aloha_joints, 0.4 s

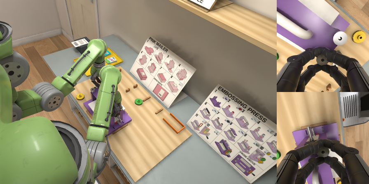R joints -44 -8 67 55 117 152 -9, 391 105 153, 0 0 -100, -98 18 0, 0, tips 19 -3 145, 18 5 146, -18 4 146, -18 -2 144. L joints 15 -27 82 59 62 -150 -9, 445 295 154, 0 0 -100, -56 83 0, 0, tips 19 1 144, 18 -6 147, -18 -5 147, -18 3 144. Torso joints 750. Base. Camera 116 -341 895, 47 47 -74, 77 -63 9
[0.259, -0.471, 1.424, 1.026, 1.077, -2.615, -0.158, 0.00, 0.019, 0.001, 0.144, 0.018, -0.006, 0.147, -0.018, -0.005, 0.147, -0.018, 0.003, 0.144, -0.773, -0.146, 1.172, 0.967, 2.037, 2.647, -0.149, 0.00, 0.019, -0.003, 0.145, 0.018, 0.005, 0.146, -0.018, 0.004, 0.146, -0.018, -0.002, 0.144, 0.750, 0.000, 0.000, 0.000]

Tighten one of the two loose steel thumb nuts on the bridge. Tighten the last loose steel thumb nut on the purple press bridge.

[0.257, -0.475, 1.438, 1.017, 1.081, -2.622, -1.039, 0.00, 0.018, -0.028, 0.123, 0.018, 0.040, 0.107, -0.018, 0.040, 0.107, -0.018, -0.037, 0.110, -0.775, -0.134, 1.157, 0.979, 2.012, 2.676, 0.676, 0.00, 0.018, 0.027, 0.123, 0.018, -0.039, 0.108, -0.018, -0.040, 0.107, -0.018, 0.038, 0.110, 0.748, 0.000, 0.000, 0.000]
